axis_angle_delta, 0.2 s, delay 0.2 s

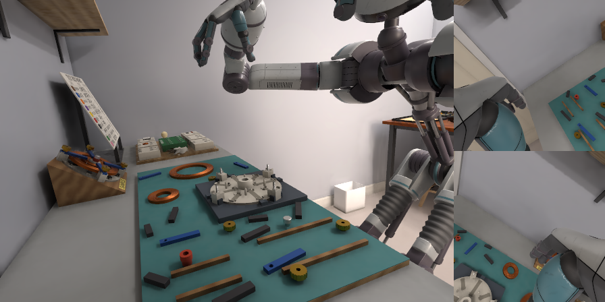R 667 -80 391, 0 0 -100, 100 0 0, 119, tips 21 -14 152, 30 130 154, 6 130 155. L 645 406 381, 0 0 -100, -100 0 0, 85, tips 22 14 152, 22 -130 153, 8 -54 94. Base. Camera 923 626 313, -30 -92 -25, -94 33 -9

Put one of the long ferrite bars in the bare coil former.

right position: 0.0 0.0 0.0; gripper: 9.8; index: -0.6 0.0 -0.1; middle: 0.1 -6.3 -2.5
left position: 0.0 0.0 0.0; gripper: 8.6; thumb: 0.0 0.0 0.0; index: 0.0 0.0 0.0; middle: 0.0 0.0 -0.1
base: 0.0 0.0 0.0
